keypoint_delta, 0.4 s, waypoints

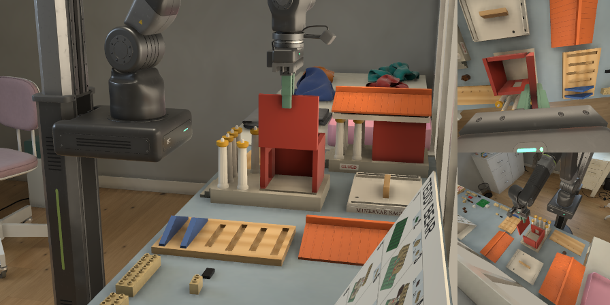R 127 273 1407, 0 100 0, -29 0 -96, 12. Base. Camera 521, 0 27 96, 100 1 0

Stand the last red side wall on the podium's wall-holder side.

R501564509497500489503500511 B500500500
